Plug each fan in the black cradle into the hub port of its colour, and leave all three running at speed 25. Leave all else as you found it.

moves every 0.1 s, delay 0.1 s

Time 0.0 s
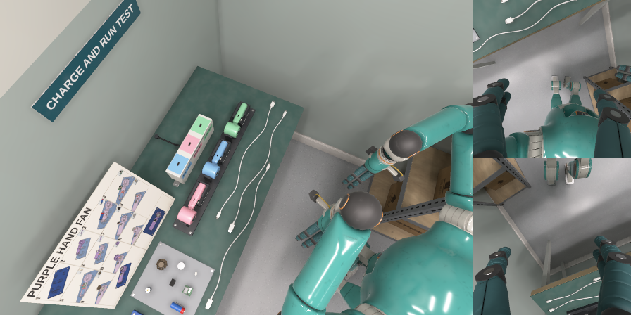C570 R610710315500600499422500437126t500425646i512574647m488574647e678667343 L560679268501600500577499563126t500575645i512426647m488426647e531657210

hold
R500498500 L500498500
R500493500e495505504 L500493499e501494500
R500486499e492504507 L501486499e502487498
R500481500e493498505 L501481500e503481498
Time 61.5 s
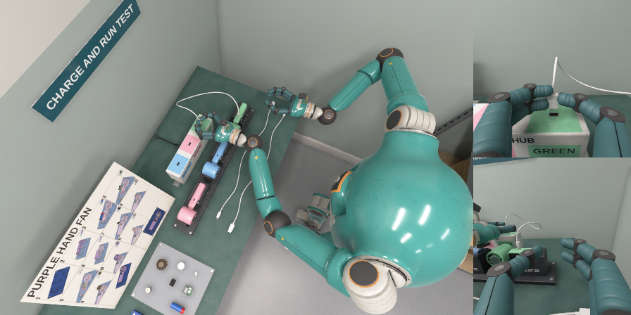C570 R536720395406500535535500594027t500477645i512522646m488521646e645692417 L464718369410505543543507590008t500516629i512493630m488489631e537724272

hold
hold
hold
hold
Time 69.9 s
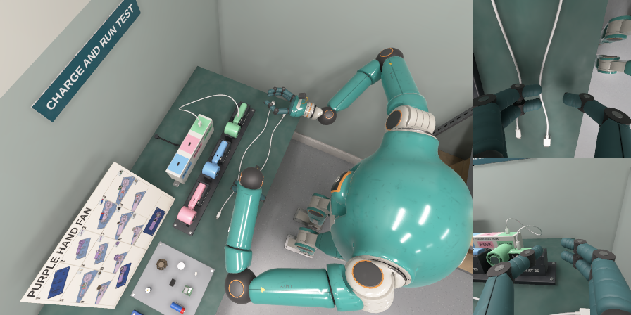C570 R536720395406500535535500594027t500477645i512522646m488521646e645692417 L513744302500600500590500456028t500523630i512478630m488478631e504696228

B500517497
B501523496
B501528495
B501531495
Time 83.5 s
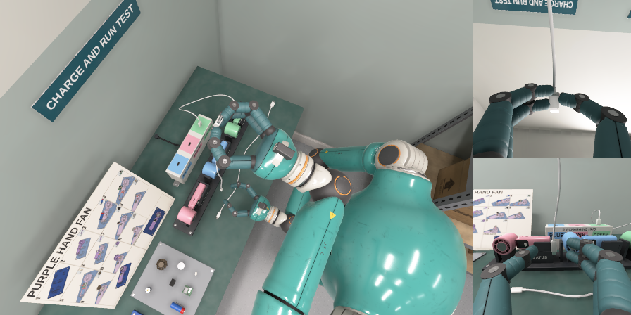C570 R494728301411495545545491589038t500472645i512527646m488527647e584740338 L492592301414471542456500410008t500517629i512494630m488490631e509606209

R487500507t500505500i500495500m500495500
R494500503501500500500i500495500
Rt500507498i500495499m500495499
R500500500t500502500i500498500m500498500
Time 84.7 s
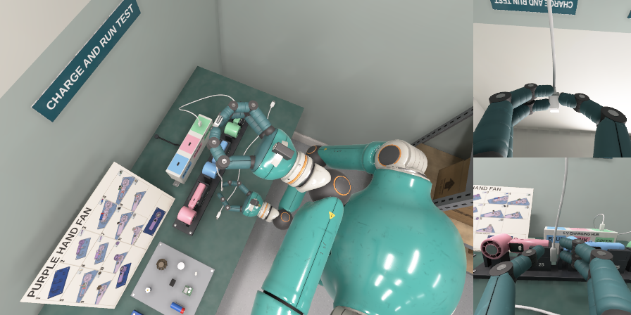C570 R491728303410496543543489589019t500481646i512517647m488517647e583738341 L491592301414471542456500410008t500517629i512494630m488490631e509606209

R500499500501499500500t500505500i500495500m500494500
Rt500505500i500494500m500494500
Rt500505500i500494500m500494500
Rt500503500i500494500m500497500
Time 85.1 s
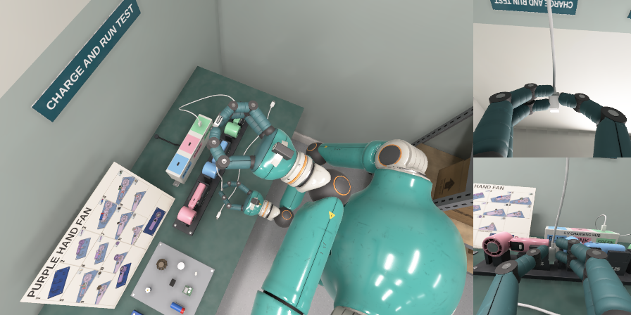C570 R491728303409495542542488590008t500487646i512512647m488512647e583737342 L491592301414471542456500410008t500517629i512494630m488490631e509606209

Rt500500499i500494499m500499499
Rt500500499i500493499
Rt500503499i500497499m500497499
Rt500514495i500491496m500489496
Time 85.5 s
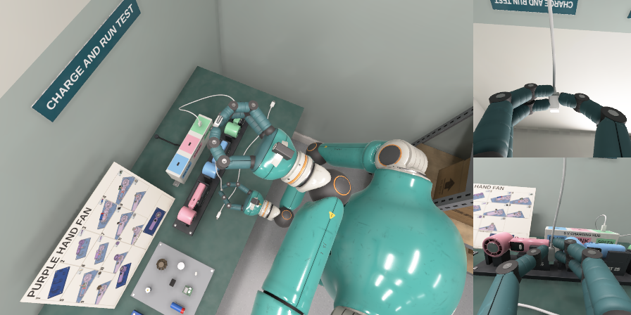C570 R491728303409495542542488590007t500485646i512508647m488511647e583737342 L491592301414471542456500410008t500517629i512494630m488490631e509606209

Rt500525488i500483491m500481492
Rt500531482i500477487m500475487
hold
hold
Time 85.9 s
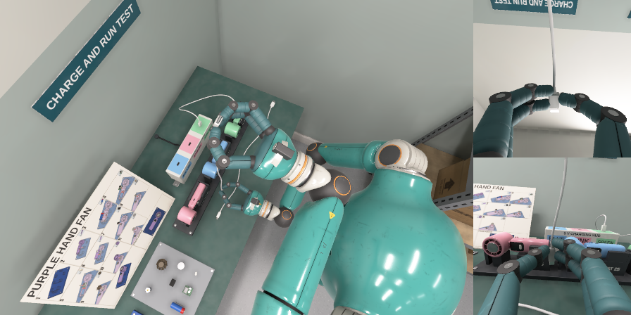C570 R491728303409495542542488590003t500489645i512508647m488510647e583737342 L491592301414471542456500410008t500517629i512494630m488490631e509606209

hold
Rt500528483
hold
hold
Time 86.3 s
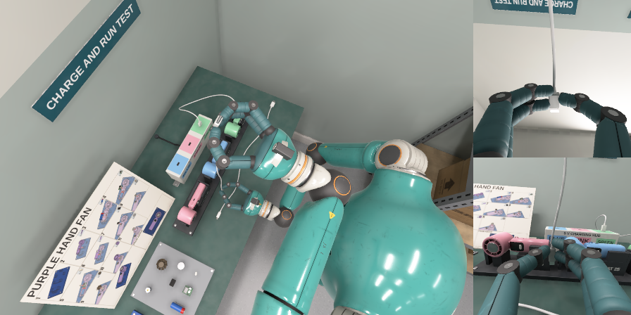C570 R491728303409495542542488590003t500489645i512508647m488510647e583737342 L491592301414471542456500410008t500517629i512494630m488490631e509606209

R493487496499500500500 L488504505
R484474491498501501500 L475508510
R465475486497502501500 L465512513
R450484485496502501500e462485472 L460513514e488514504
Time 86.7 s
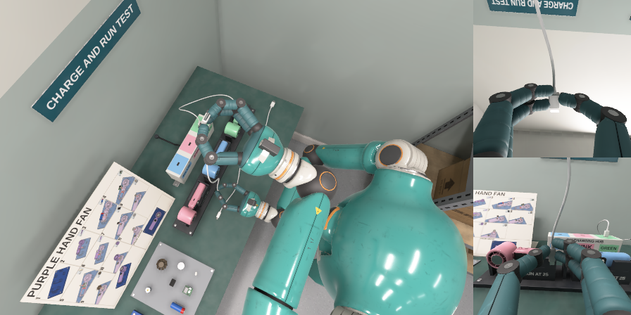C570 R483720300410496543543491590003t500489645i512508647m488510647e576735336 L482595305414471542456500410008t500517629i512494630m488490631e506610210

R451491487496501502500e466484475 L458513515e489514505
R461496491e476486480 L461512515e489514506
R477499495499500500500e487492488 L468511513e491513506
R490499498499500500500e494496495 L475508509e493510505
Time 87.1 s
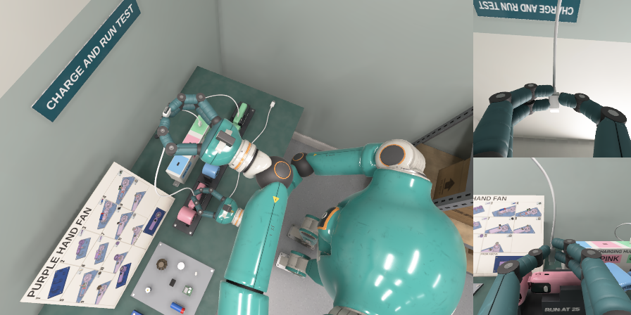C570 R466717296411496545545495589003t500489645i512508647m488510647e564729327 L465600311414471542456500410008t500517629i512494630m488490631e501616213

R497501499 L486505505e496506502
hold
R500500500
L501500500
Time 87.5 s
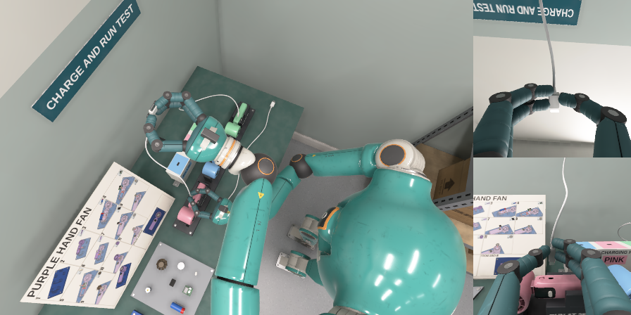C570 R465718295411496545545495589003t500489645i512508647m488510647e564729326 L461601312414471542456500410008t500517629i512494630m488490631e500617214

hold
hold
hold
hold
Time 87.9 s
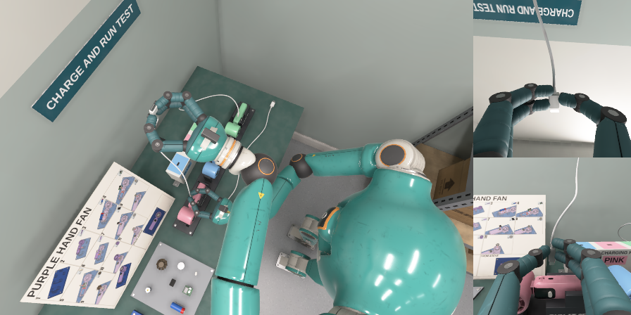C570 R465718295411496545545495589003t500489645i512508647m488510647e564729326 L461601312414471542456500410008t500517629i512494630m488490631e500617214

hold
hold
hold
hold
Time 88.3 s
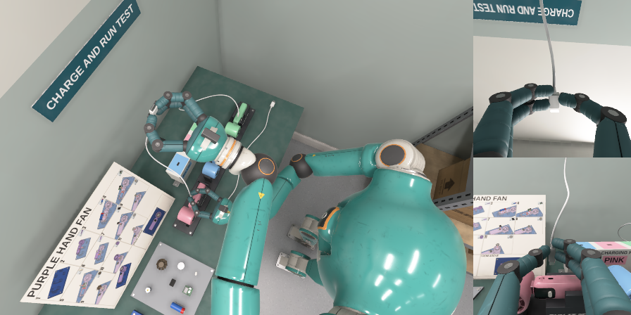C570 R465718295411496545545495589003t500489645i512508647m488510647e564729326 L461601312414471542456500410008t500517629i512494630m488490631e500617214

hold
R500509498501500500500
R501516497
R501513497501500499500
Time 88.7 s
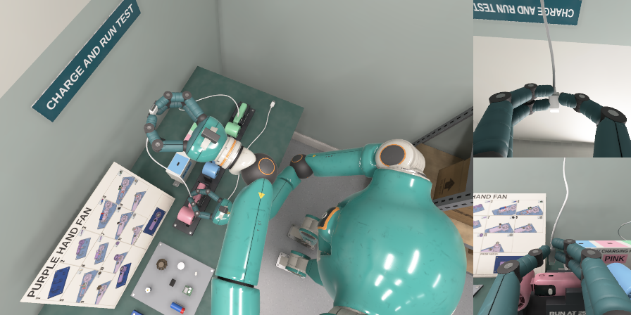C570 R465722295411496545545494589003t500489645i512508647m488510647e565730326 L461602312414471542456500410008t500517629i512494630m488490631e500618214

R500506499
R500502500
hold
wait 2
R501502500501500501500
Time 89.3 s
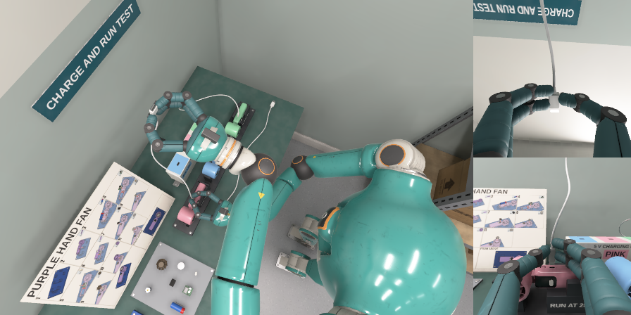C570 R465723294411496545545493589003t500489645i512508647m488510647e565730325 L461601312414471542456500410008t500517629i512494630m488490631e500617214

R501503500
R500503500
R500502500
R500503500
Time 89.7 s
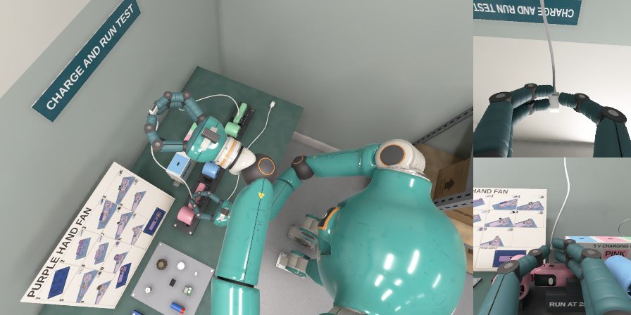C570 R465724295411495545545493589003t500489645i512508647m488510647e565731325 L461601312414471542456500410008t500517629i512494630m488490631e500617214

R500504500
R500505500
R500506501
hold
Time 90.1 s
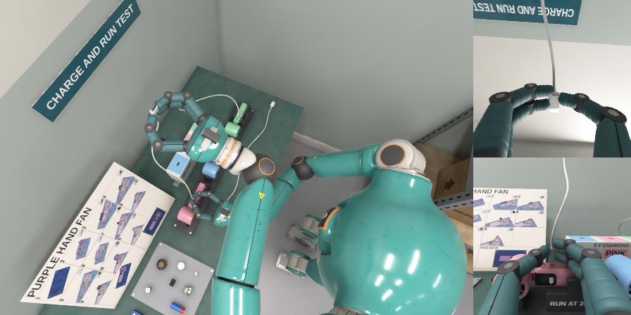C570 R465724294411494545545493589003t500489645i512508647m488510647e566731325 L462601312414471542456500410008t500517629i512494630m488490631e500617214

R500506501
hold
hold
hold
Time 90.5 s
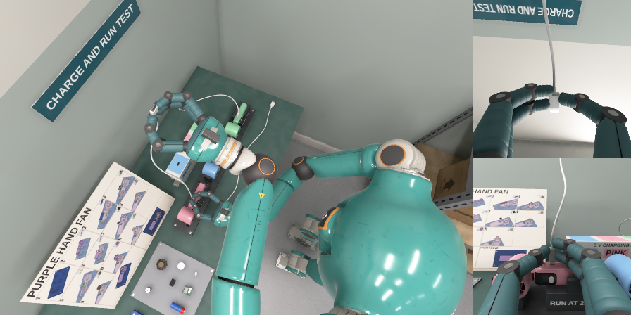C570 R465724294411494545545493589003t500489645i512508647m488510647e566731325 L462602312414471542456500410008t500517629i512494630m488490631e500618214

R499507502
R499509502
R500511502
R500512502
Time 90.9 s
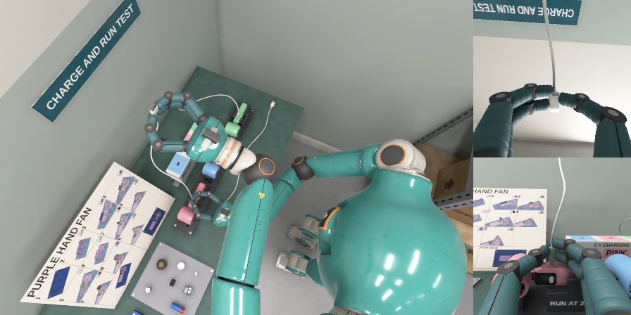C570 R465725294411493544545494589003t500489645i512508647m488510647e566731325 L462601312414471542456500410008t500517629i512494630m488490631e500617214

R500514503
R499515503
Re500500502
R499514503500501497500
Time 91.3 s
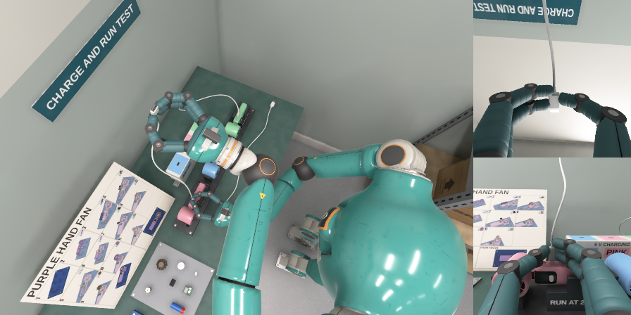C570 R465725294411492544545494589003t500489645i512508647m488510647e566731325 L462601312414471542456500410008t500517629i512494630m488490631e500618214

hold
hold
hold
R500503502
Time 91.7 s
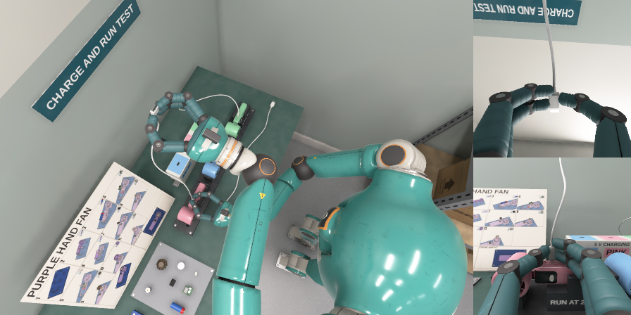C570 R465725294411492545545493589003t500489645i512508647m488510647e565731325 L462601312414471542456500410008t500517629i512494630m488490631e500618214

R500493501
R499494501
R498497501
R499501500
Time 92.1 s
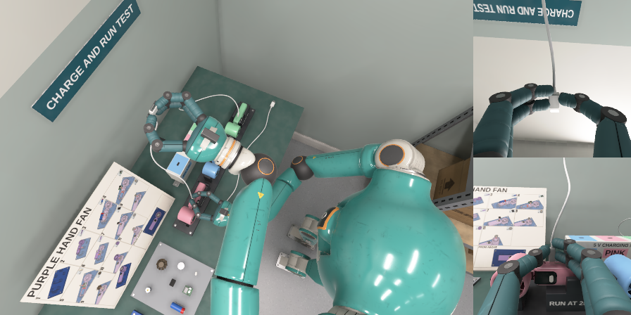C570 R465724295411495545546493589003t500489645i512508647m488510647e565731325 L462601312414471542456500410008t500517629i512494630m488490631e500617214

R499503500
R500503500
R500503500
R500504500
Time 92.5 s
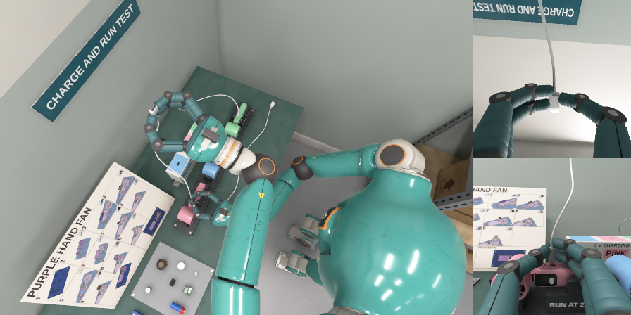C570 R465724295411495545545493589003t500489645i512508647m488510647e565731325 L462601312414471542456500410008t500517629i512494630m488490631e500617214

R500506501
R500507501
R500508501
R500508501
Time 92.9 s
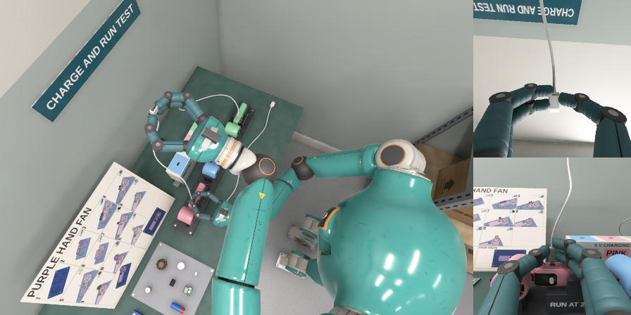C570 R465724295411494545545493589003t500489645i512508647m488510647e565731325 L462601312414471542456500410008t500517629i512494630m488490631e500617214

hold
hold
hold
R500503501
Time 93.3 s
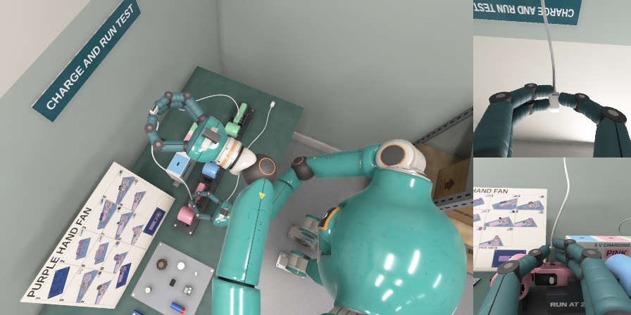C570 R465725295411493545545493589003t500489645i512508647m488510647e565731325 L462601312414471542456500410008t500517629i512494630m488490631e500617214

R500498501
R501498501
hold
hold
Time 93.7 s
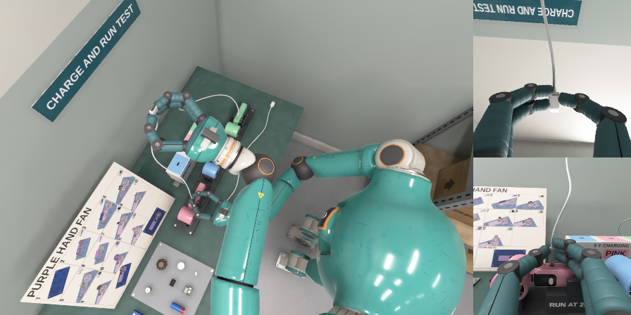C570 R465724295411495545545493589003t500489645i512508647m488510647e565731325 L461601312414471542456500410008t500517629i512494630m488490631e500617214

R501501500
R500502500
R500503500
R500503500
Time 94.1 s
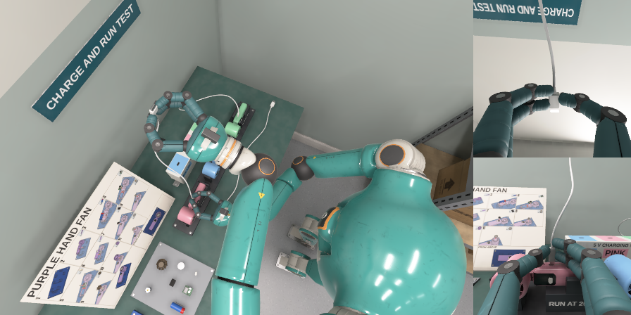C570 R465724295411495545545493589003t500489645i512508647m488510647e565731325 L462601312414471542456500410008t500517629i512494630m488490631e500617214

R500505500e499498502
R500506500
R499507501
hold
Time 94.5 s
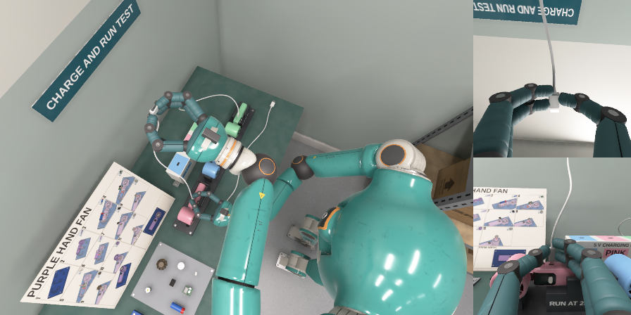C570 R465724295411494545545493589003t500489645i512508647m488510647e565730325 L462601312414471542456500410008t500517629i512494630m488490631e500617214

R500507501
hold
hold
hold
R499509502
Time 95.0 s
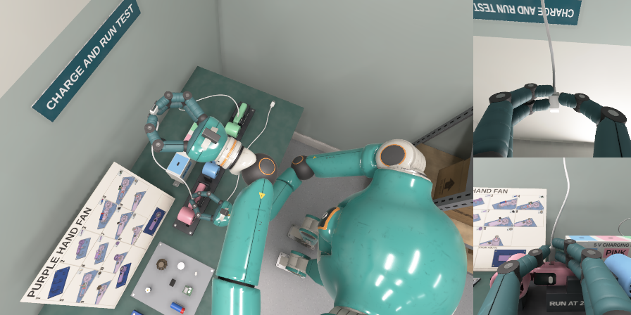C570 R465725295411493545545493589003t500489645i512508647m488510647e565730325 L462601312414471542456500410008t500517629i512494630m488490631e500617214

R499511502
R499513502
R499514502
R499516502
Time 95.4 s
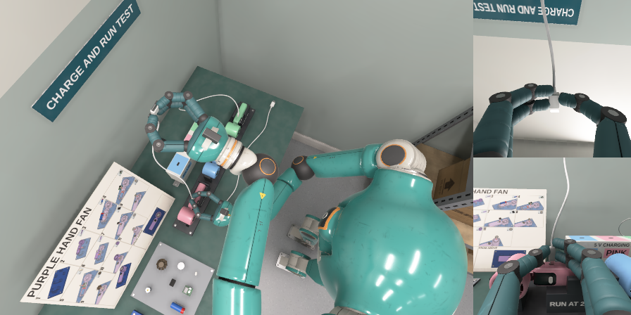C570 R465725295411492545545494589003t500489645i512508647m488510647e565730325 L462601312414471542456500410008t500517629i512494630m488490631e500617214

R499518502
hold
hold
hold
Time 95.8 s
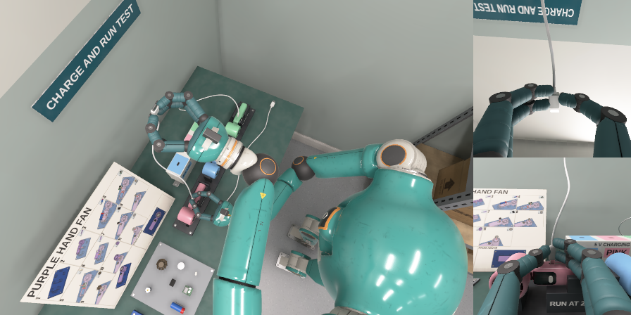C570 R465725295411492545545494589003t500489645i512509647m488510647e565731325 L462601312414471542456500410008t500517629i512494630m488490631e500617214

hold
hold
R500506501
R501497500
R500496500
